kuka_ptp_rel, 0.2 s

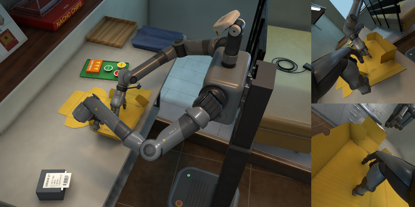R joints 61 31 -73 78 91 -45 -37, 579 41 898, 1 1 -100, 11 99 1, 56, tips 17 -4 124, 28 93 125, 6 44 73, -13 40 65. L joints 35 46 -17 85 92 -88 -62, 586 239 1016, 1 -9 -100, -6 99 -9, 30, tips 17 -12 110, 27 -75 109, 6 -44 74, -13 -40 66. Torso joints 753. Base. Camera -21 1153 2205, 23 -67 -70, -94 -35 2

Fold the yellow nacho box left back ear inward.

R: PTP_REL {A1 0.02, A2 0.14, A3 -0.12, A4 0.39, A5 -0.26, A6 0.11, A7 0.40}
R: GRIP(55.3)
L: PTP_REL {A1 8.66, A2 -6.10, A3 -4.97, A4 -12.62, A5 -3.94, A6 1.45, A7 -2.63}
L: GRIP(26.8)
L: SET_thumb({thumb_x 0.0, thumb_y -2.8, thumb_z -0.8})
